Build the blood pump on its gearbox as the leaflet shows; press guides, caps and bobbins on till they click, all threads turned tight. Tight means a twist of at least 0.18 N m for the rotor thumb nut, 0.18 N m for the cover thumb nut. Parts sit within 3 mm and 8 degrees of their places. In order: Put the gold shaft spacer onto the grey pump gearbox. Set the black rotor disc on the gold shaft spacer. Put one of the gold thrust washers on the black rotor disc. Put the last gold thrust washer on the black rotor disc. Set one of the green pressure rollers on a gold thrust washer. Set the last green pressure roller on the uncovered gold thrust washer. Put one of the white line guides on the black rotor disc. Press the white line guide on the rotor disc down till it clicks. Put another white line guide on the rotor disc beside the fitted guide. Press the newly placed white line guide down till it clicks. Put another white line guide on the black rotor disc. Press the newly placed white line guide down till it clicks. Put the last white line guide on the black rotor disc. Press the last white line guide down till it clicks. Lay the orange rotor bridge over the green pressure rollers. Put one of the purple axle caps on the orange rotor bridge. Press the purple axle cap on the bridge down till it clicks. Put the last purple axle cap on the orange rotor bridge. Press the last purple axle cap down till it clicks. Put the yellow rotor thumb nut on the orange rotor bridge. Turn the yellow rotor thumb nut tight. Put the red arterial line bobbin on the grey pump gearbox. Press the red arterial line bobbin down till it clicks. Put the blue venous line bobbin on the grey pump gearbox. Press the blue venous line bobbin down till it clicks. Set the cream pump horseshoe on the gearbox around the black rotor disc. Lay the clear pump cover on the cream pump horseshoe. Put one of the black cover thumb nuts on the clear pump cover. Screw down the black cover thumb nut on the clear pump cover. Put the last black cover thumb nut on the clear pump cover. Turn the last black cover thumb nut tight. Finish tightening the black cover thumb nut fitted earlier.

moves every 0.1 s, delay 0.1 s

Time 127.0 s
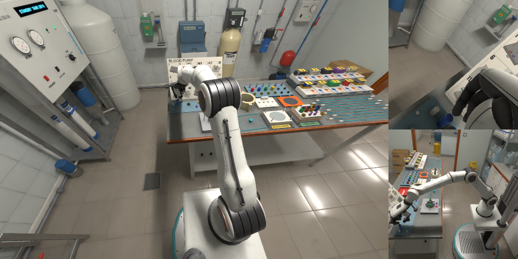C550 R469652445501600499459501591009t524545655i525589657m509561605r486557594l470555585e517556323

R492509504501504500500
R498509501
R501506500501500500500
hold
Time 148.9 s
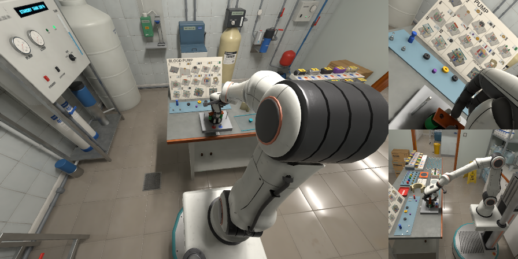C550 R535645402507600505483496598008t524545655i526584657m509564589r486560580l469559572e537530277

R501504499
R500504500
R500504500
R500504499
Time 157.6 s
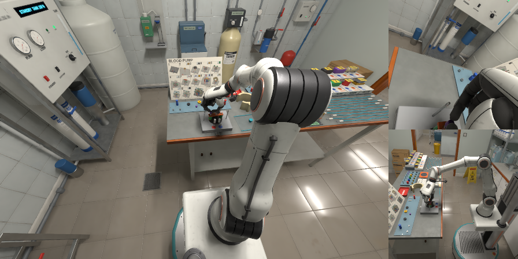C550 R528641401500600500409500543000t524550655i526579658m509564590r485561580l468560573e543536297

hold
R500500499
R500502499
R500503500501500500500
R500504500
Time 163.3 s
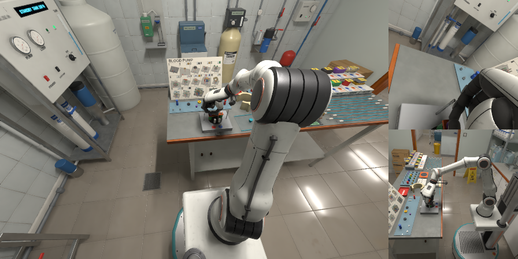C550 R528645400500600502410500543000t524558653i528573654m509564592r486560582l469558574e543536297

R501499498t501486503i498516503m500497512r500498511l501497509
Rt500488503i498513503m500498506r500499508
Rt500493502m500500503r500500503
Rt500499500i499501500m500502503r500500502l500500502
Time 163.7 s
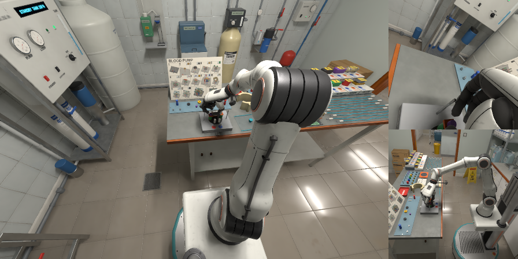C550 R528645400500600502410500543008t524545655i525589657m509560603r486557592l470555583e543536297

Rm500501502
R500498500t500500499m499501502
R498490505
R494484512500501500500
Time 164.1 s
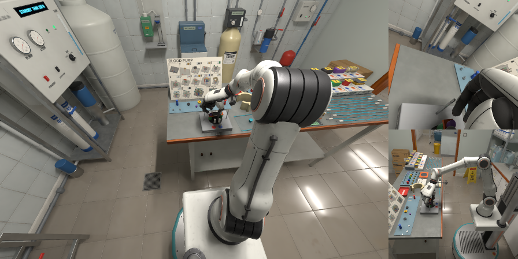C550 R528644400500600501410500543010t524544655i525589657m509561605r486557594l470555585e543536297

R487494526500503500500
R481509540499504500500
R478517547499505500500
R478517547500505500500
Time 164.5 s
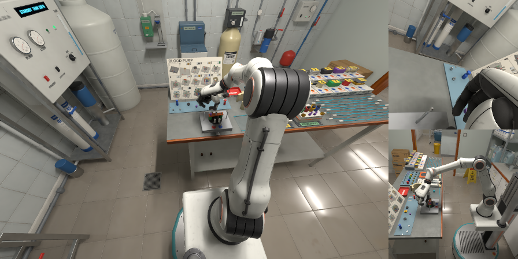C550 R521645416501600499412501548010t524544654i525589657m508561605r486557594l470555585e542543309

R478517547501505500500
R479516546502506500500
R479515544502506500500
R482514538502505500500
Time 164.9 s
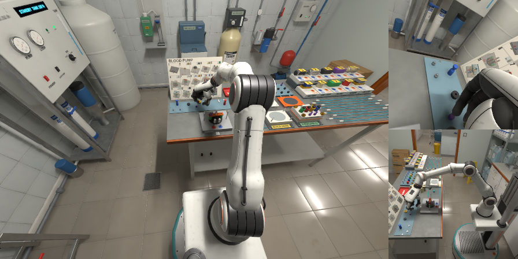C550 R513652434501600498416502554010t524544654i525589657m508561605r486557594l470555585e540552322

R488515526
R493514514
R497508505
R500502501502501501500
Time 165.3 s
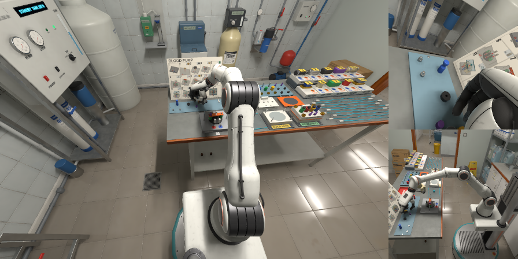C550 R508659444501600499418502556010t524544654i525589657m508561605r486557594l470555585e537562332

hold
hold
R498505496
R496510493
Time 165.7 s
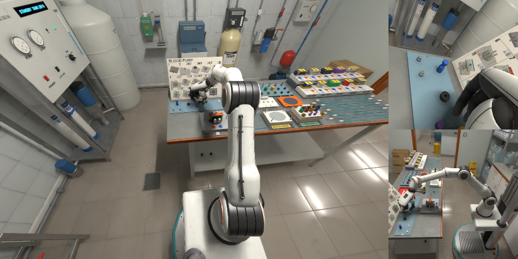C550 R507659444501600500418501557010t524544654i525589657m508561605r486557594l470555585e537561331

R496511494
R499509496501500500500
R500507497
R500505499
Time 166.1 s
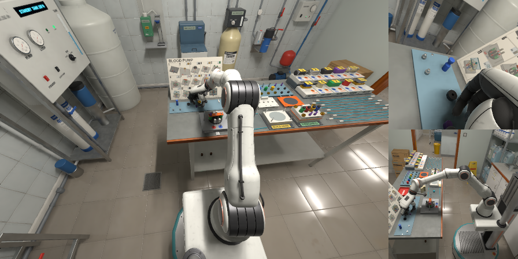C550 R506663442501600500418500557010t524544654i525589657m508561605r486557594l470555585e537561331

R500503499
hold
hold
hold
Rt500503501i500497500
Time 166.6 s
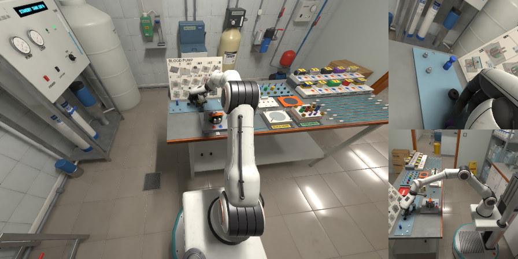C550 R506665442501600500418500557010t524544654i525589657m508561605r486557594l470555585e537561331

Rt500505501i500495500
Ri501495500
Rt500504500i501494500
Rt500503499i501494499
Ri500494499
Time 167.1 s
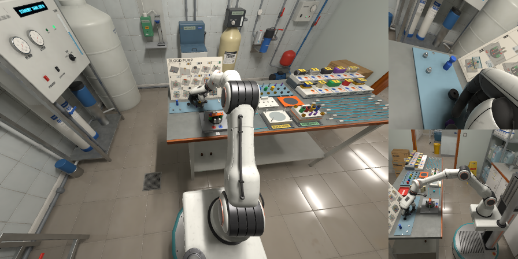C550 R506665442501600500418500557002t524549655i526584657m508561605r486557594l470555585e537561331

Rt500503500i500494500
Rt500503500i500495500
Rt500499500i500499500
Rt501502498i501498497m500501499r500500498l501501499
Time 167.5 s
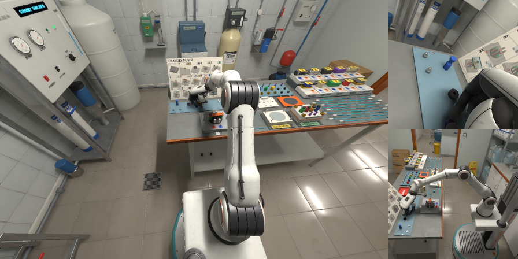C550 R506664442501600500418500557000t524551655i526580658m508561605r486557594l470555585e537561331

Rt501503497i501496496m501500495r500500496l501501496
Ri501496498r500500496
Rt500505498i500495499m500500495r500500496l501501496
Rm500500495r500500496l501501496
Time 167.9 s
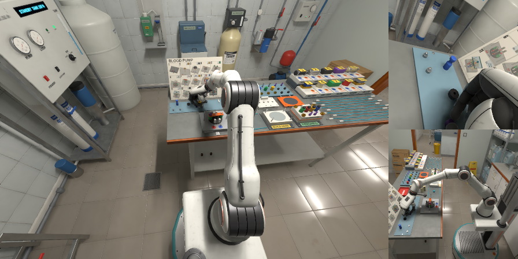C550 R506665442501600500418500557000t525550654i526579656m509561601r486557590l470556581e537561331

Rr500500496
R501497499t501505498m500500496r500501496l500501497
R503487497m500500496r500501496l500501497
R506475493
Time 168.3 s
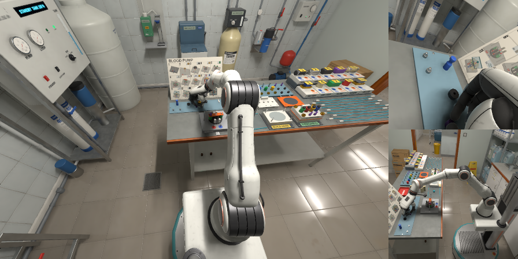C550 R506664442501600500418500557000t524550654i526579657m509562595r486558585l470558577e537560330

R517472483i501496497m500500496r499501496l500501497
R529475473
R534480467m500501497r499501497l500501498
R536482465m500502498r500502498l500501498
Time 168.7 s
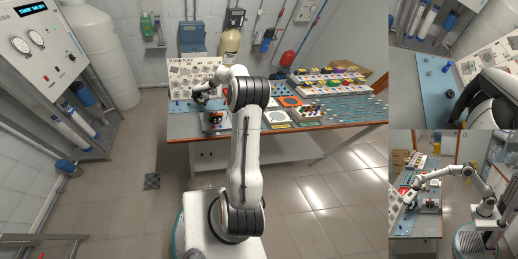C550 R513654436500600501418500557000t524550654i526579657m509562591r486558581l469559574e539553323

R536483465
R535483465
R535483465
R535483465
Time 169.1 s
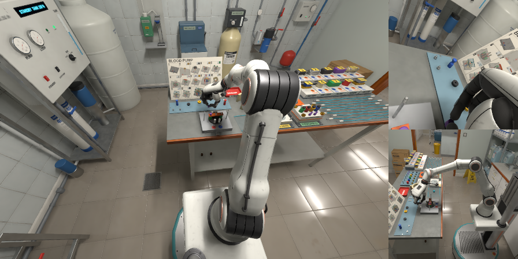C550 R529646421500600502418499557000t524550654i526579657m509564589r486560579l469560572e544543310

R532485468
R528488472
R520496480498500499500
R511505488
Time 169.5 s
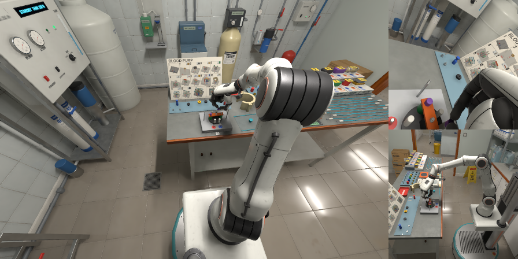C550 R544639406500600502418499558000t524550654i526579657m509564589r486560579l469560572e547537297

R505506494
hold
hold
hold
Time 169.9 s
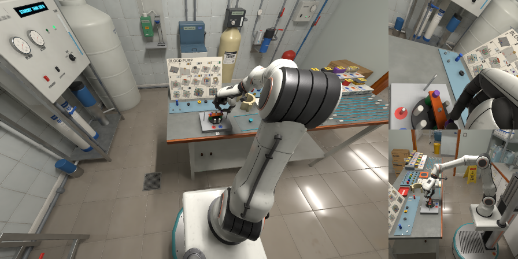C550 R546641404501600500418500558000t524550654i526579657m509564589r486560579l469560572e547537297

R500502499
R501504499
R501505499
R500505499501500500500
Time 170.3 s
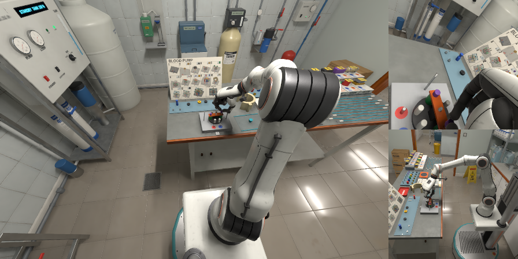C550 R546643404501600500418501557000t524550654i526579657m509564589r486560579l469560572e548537298

R500505499
R500504499
R500505499
R500505499
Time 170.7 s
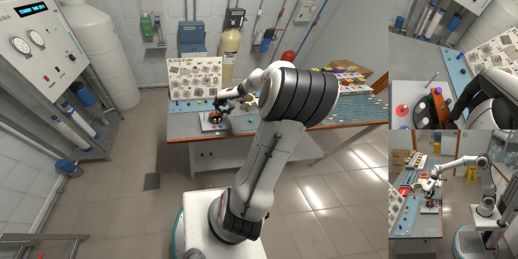C550 R546645404501600501418500557000t524550654i526579657m509564589r486560579l469560572e548537299

R500499499
hold
hold
hold
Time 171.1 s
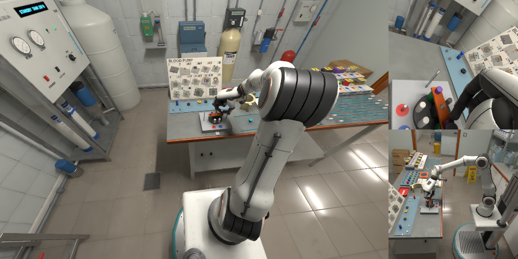C550 R546645404501600501418500557000t524550654i526579656m509564589r486560579l469560572e548537299

hold
hold
R500498499i501496499r499501500
Rt500502499i500498499r500501500
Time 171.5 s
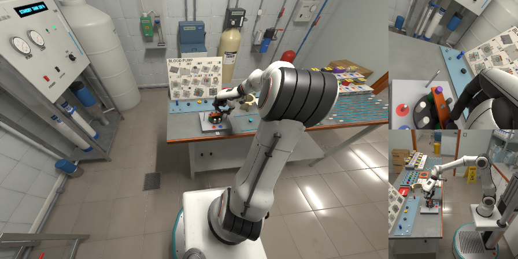C550 R546645404501600501418500557000t524550654i526579657m509564589r486560579l469560572e548537299

Rt500499500i500500499r500499500
Ri500501499r500499500
R500497498t500498500i500502500
R500495498t500496500i499506501m500499503r500499502l500499502
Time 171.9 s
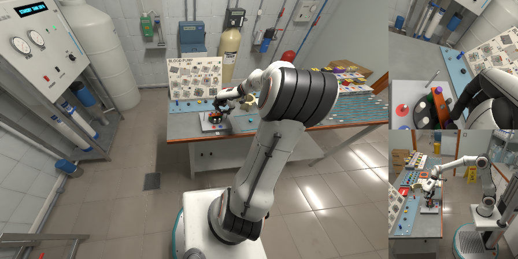C550 R546645404501600501418500557001t524550654i526580656m509564589r486560579l469560572e548537298

R500495498t500498500m500499508r500499506l501498505
Rm500497510r500496506l502496506
Rm500499510r500499509l501498507
Rm500500503
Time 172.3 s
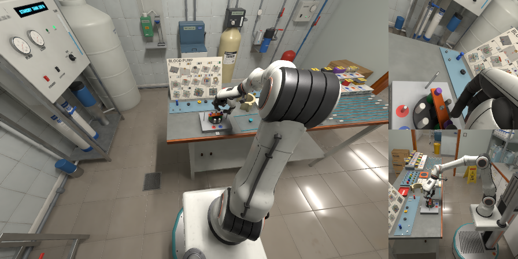C550 R546644404501600501418500557004t524547654i525585657m509561599r486556587l470556578e548537298

Rt500504500i500497500m499501506r500501507l500500506
Rt500505500i501495500
Rt500505500i501495500
Rt500503500i501494499
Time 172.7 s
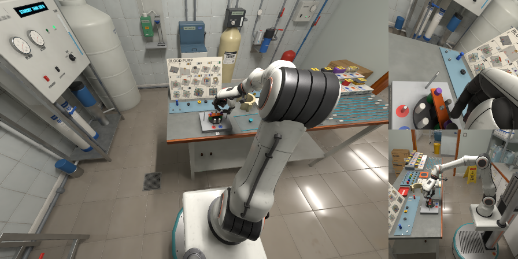C550 R546644404501600501418500557000t524552654i526582657m509561605r486557593l470556584e548537298

Rt500503500i500494499
Rt500503500i500495500
Rt500503500i500495500
R500502498t500504500
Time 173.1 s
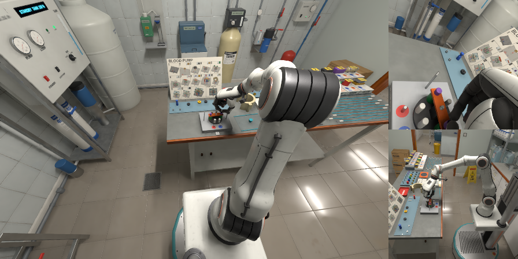C550 R546644404501600501418500557000t524555655i526577657m509561605r486557594l470556584e548537298

R500504498t500504500
R500506497t500501499i500497499
R500508497t501509495i502490495m500500498r500500497l501500498
R500510497t503518489i504481489m500500495r500500496l501500496
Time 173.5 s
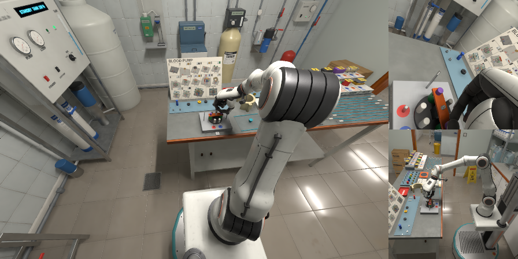C550 R546645404501600501418500558000t524557654i527574655m509561604r486557593l470556584e548537298

R500511497t504524486i505477485r500500496
R499513496m500500495r500500496l501501496
R499513496m500500496r500500496l501501497
R499514497m500500496r500500496l501501497
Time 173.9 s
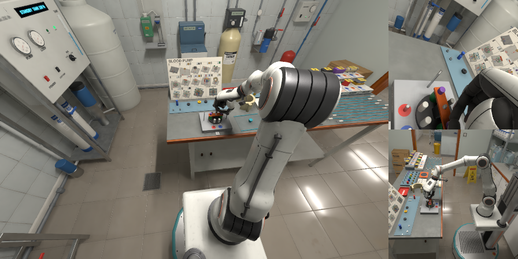C550 R546646403501600502418500558000t524558652i527572654m509561599r486557588l470557579e548537298

R499515497m500500496r500501496l500501497
R499516496m500500496r500501496l500501497
Ri504479488m500500496r499501496l500501497
R499517497m500500496r499501496l500501497
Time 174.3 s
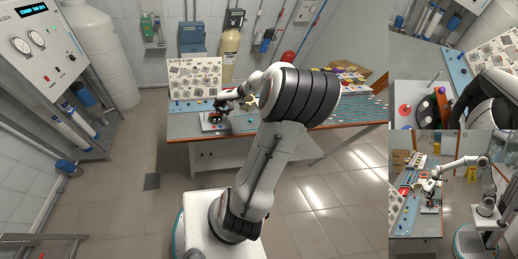C550 R546646403501600502418500558000t524558652i527572653m509562594r486558583l470558575e548537298

Rm500501497
Rm500502498r500502498l500501498
Rm500502498
Rr500502499
Rr499502499
R500500501500500500500t505523488
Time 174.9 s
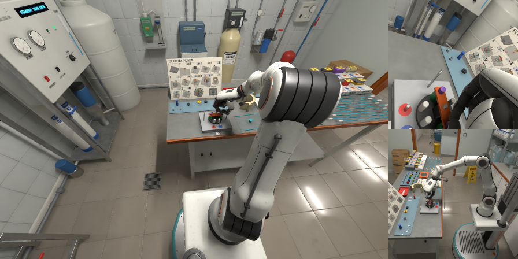C550 R546646403501600502418500558000t524558652i528572653m509564589r486560580l469559572e548537298

R500500500499500500500t503515493i502488493m500500503r500499502l501499502
Rt501499498i499504499m500499506r500498505l501497507
R500501498t501488502i498515502m500498513r500497511l501498508
R500499499t501487503i498516503m500500510r500498507l501498510
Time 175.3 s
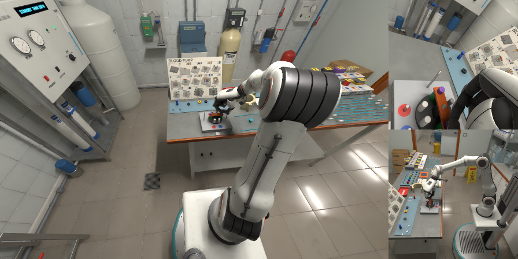C550 R546645403501600501418500558000t524557652i527574654m509563593r486559583l469557576e548537298

Rt500488503i497513503m500500504
Rt500492502i499505501m500500503r500500503l501499504
Rt500498500i499501500m500500503r500500503
Rr500500503
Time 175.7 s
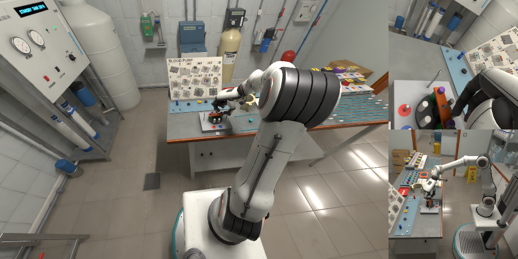C550 R546645403501600501418500558010t524544655i525589657m509562602r486557591l470556584e548537298

R500497499t500500499i500501500m500500503r500500503
R498488502t499494500i499506500
R495480508t499493500i499507500
R487487521500501500500
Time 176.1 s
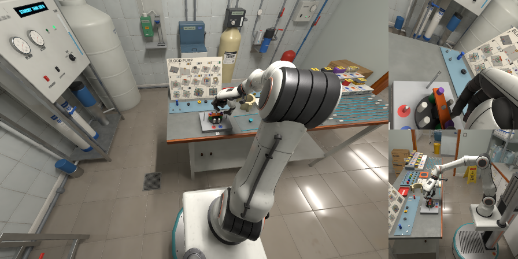C550 R546642404501600501418500558015t524541655i524592657m509562605r486557594l470556585e547537297

R478501534t500497500
R475510540499502500500
R475512540
R475513540501502501500
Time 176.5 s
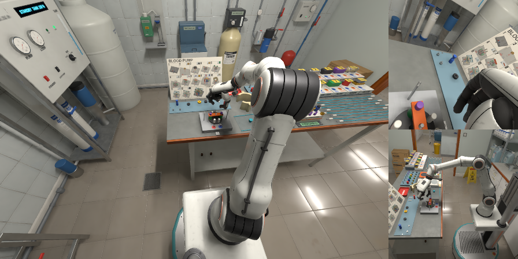C550 R536642419501600499420501560021t524537655i524596657m509562606r486557594l470556585e546543310

R474513541502502501500
R475512540502502500500
R475512540502502500500
R475513541502502501500
